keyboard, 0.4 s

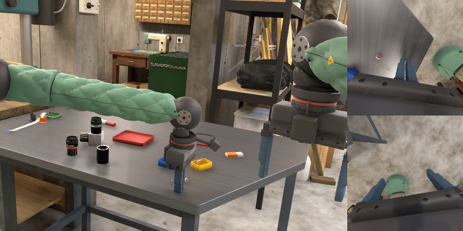R 220 230 501, 0 100 0, 82 0 -57, 110. L 43 428 842, 0 100 0, -35 0 -94, 4. Camera 1260, 2 26 97, 100 -7 0

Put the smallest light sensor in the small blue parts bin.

L> r18 w2 z2
